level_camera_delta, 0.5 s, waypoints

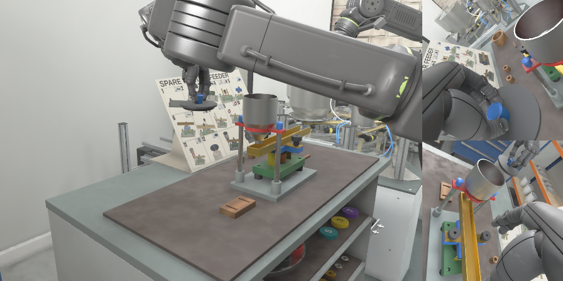R 300 106 933, 0 100 0, -97 0 -24, 81, tips 13 -11 103, 20 89 104, 5 89 105, -9 34 55, -18 33 50. L -31 140 815, 3 100 5, -51 6 -86, 12, tips 13 -28 104, 20 -53 105, 4 -52 104, -8 -35 48, -18 -35 43. Base. Camera 397, 0 29 96, 100 0 0

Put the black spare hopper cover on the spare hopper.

R500500500t500500500i500500500m500500500l500500500 L596446508500500500488t503478491i498513495m500510496r500499499l500500500 B500500500
